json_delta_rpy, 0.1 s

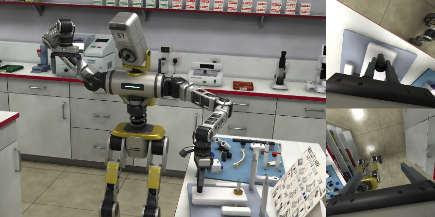R 301 -269 483, 0 0 -100, 0 -100 0, 110. L 504 394 105, 0 0 -100, -96 -26 0, 26. Base. Camera 2003 468 846, -95 -15 -28, -17 98 4

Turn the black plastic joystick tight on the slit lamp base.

{"left": {"rotation": {"roll": 0.0, "pitch": 0.0, "yaw": 4.5}, "grip": 0.37}}
